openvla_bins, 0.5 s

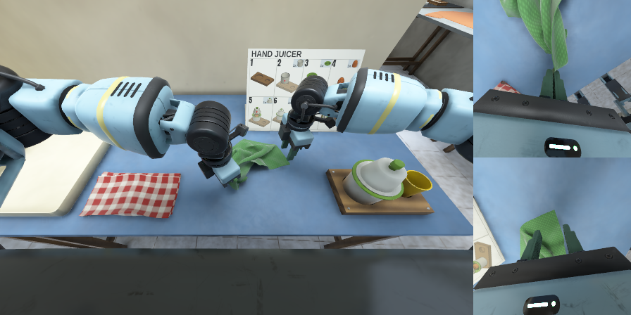R 173 -21 539, 1 59 80, 18 79 -59, 43. L -38 59 451, 4 52 85, 58 68 -45, 2. Base. Head 0 54. Camera 494, 0 -59 -81

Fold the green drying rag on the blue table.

128 128 130 127 128 127 99 112 126 122 114 139 157 0 128 128 128 128 128
